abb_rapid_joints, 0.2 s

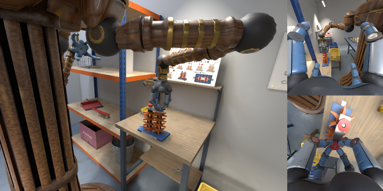R joints 63 94 -105 138 81 -78 101, 466 -242 196, 0 0 -100, 90 -43 0, 26, tips 0 -23 178, 22 5 177, -2 22 178, -23 -6 177. L joints 89 30 -38 134 151 -97 106, 300 303 550, -6 -100 4, -74 7 67, 195, tips 0 110 179, 110 0 179, 0 -110 179, -110 0 179. Torso joints 401. Base. Camera -200 -653 495, 74 61 -28, 65 -76 4
T_ROB_R: MoveAbsJ [62.6,93.6,-104.8,137.6,81.1,-77.6,101.3], vmax, fine, tool0;
T_ROB_R: g_MoveTo 26.0;
T_ROB_R: Set_thumb [0.0,-23.4,177.5];
T_ROB_R: Set_index [22.2,5.2,177.3];
T_ROB_R: Set_middle [-1.8,22.2,177.6];
T_ROB_R: Set_ring [-22.9,-6.4,177.5];
T_ROB_L: MoveAbsJ [89.1,30.1,-38.0,133.8,150.7,-97.0,106.1], vmax, fine, tool0;
T_ROB_L: g_MoveTo 195.4;
T_ROB_L: Set_thumb [0.0,109.7,178.8];
T_ROB_L: Set_index [109.8,0.0,178.8];
T_ROB_L: Set_middle [0.0,-109.7,178.9];
T_ROB_L: Set_ring [-109.8,0.0,178.8];
Set_torso [400.9];
Set_base [0.0,0.0,0.0];

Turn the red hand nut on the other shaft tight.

T_ROB_R: MoveAbsJ [62.6,93.6,-104.7,137.6,81.3,-77.7,102.1], vmax, fine, tool0;
T_ROB_R: g_MoveTo 27.1;
T_ROB_R: Set_thumb [0.0,-24.0,177.4];
T_ROB_R: Set_index [21.5,6.4,177.0];
T_ROB_R: Set_middle [-2.9,23.2,177.6];
T_ROB_R: Set_ring [-23.9,-7.4,177.5];
Set_base [-0.2,0.1,0.0];
